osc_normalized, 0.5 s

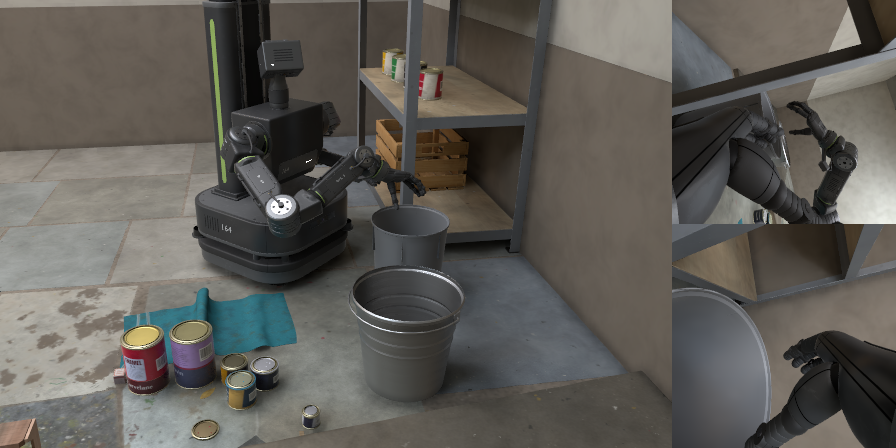R 518 47 334, 57 1 -82, 23 96 17, 81, tips 14 -10 103, 19 88 104, 3 89 105, -11 88 102, -23 83 88. L 242 230 323, 12 -89 44, -98 -3 21, 81, tips 13 10 103, 18 -89 104, 3 -89 105, -11 -90 102, -24 -88 86. Camera 1400 -1494 1047, -55 73 -41, 80 60 0

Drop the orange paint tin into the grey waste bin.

[0.022, 0.006, 0.322, 0.035, -0.042, -0.003, -1.00, -0.006, -0.001, -0.001, -0.006, 0.004, -0.001, 0.000, 0.000, 0.000, 0.000, 0.000, 0.000, 0.000, 0.010, -0.006, 0.000, 0.000, 0.000, 0.000, 0.000, 0.000, -1.00, 0.000, 0.000, 0.000, 0.000, 0.000, 0.000, 0.000, 0.000, 0.000, 0.000, 0.000, 0.000, 0.000, 0.000, 0.000]
